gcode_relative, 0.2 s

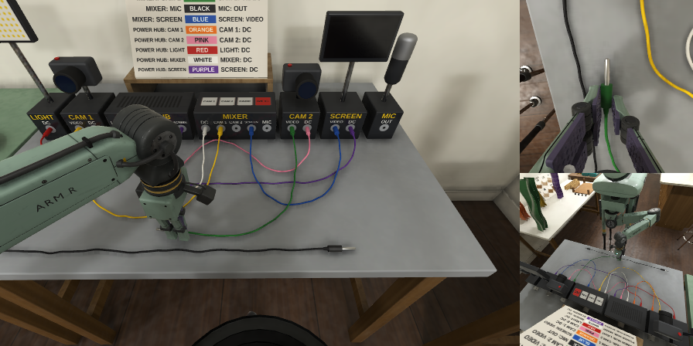R 525 168 857, 1 5 -100, 99 -11 0, 12. Base. Head 0 46. Camera 237 0 1322, 70 0 -72, 0 -100 0

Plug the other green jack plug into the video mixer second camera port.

G91 G1 X13.2 Y-4.6 Z30.5 A0.0 B-0.2 C-5.7 S0.0
